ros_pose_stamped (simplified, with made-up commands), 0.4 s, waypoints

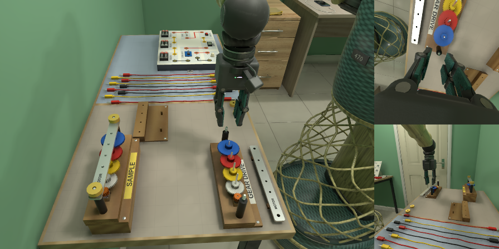R 630 127 126, 0 0 -100, 99 -13 0, 33. Camera 817 576 499, -14 -75 -65, -98 18 1
pose: {position: {x: 0.6299, y: 0.1273, z: 0.1263}, orientation: {x: 0.751, y: 0.661, z: 0.003, w: 0.000}}
gripper: {position: 0.0329}

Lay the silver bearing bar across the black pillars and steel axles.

pose: {position: {x: 0.5861, y: 0.1996, z: 0.1146}, orientation: {x: 0.750, y: 0.661, z: 0.001, w: 0.000}}
gripper: {position: 0.0339}
